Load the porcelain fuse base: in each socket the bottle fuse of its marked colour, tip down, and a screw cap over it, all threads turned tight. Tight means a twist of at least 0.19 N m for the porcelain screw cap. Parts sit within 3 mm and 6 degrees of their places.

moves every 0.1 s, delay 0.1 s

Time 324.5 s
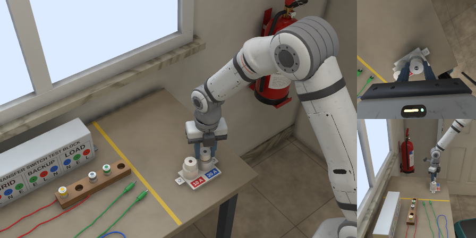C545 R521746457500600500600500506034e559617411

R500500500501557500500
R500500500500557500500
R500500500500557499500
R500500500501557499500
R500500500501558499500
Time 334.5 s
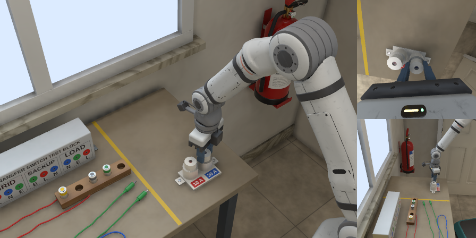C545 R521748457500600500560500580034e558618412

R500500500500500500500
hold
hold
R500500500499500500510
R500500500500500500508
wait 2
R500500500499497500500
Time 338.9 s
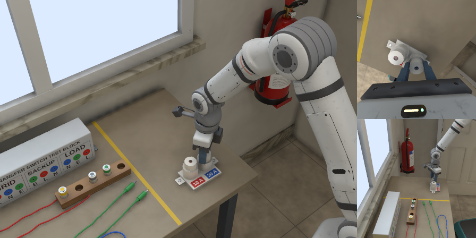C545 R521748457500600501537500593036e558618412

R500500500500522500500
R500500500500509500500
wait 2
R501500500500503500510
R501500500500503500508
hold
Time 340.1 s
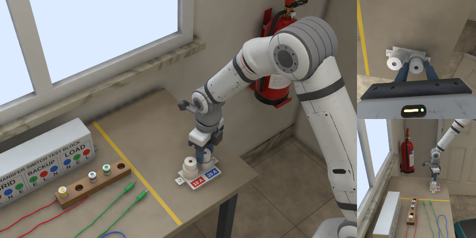C545 R521747457500600500560500580042e559617411

R502452497500500500540
R508448489500500500540
R516453479499500500540
R525464469499500500540
R530475465500500499540
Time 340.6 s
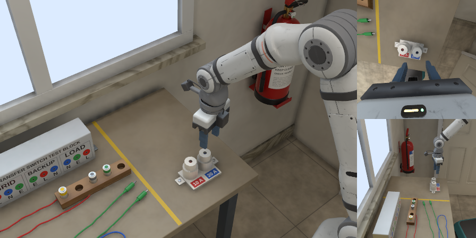C545 R525724453500600500560500580054e569606398

R526486470500500499540
R517492479500500500538
R508497490499500500500
R503499496
hold
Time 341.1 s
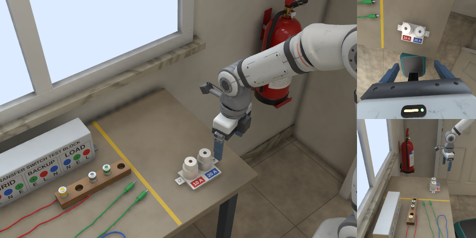C545 R535717440500600500560500580099e580598385

hold
hold
hold
hold
hold
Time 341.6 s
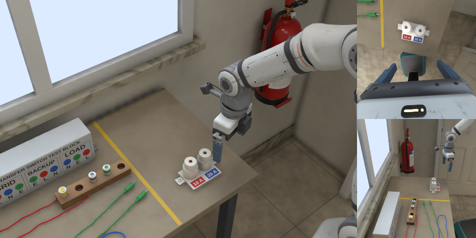C545 R535717440500600500560500580110e580598385

hold
hold
hold
hold
hold
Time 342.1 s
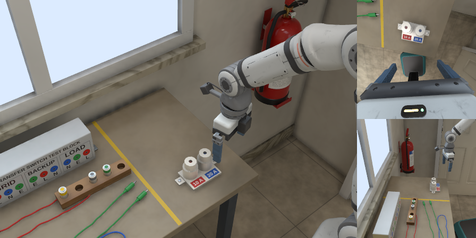C545 R535717440500600500560500580110e580598385

done
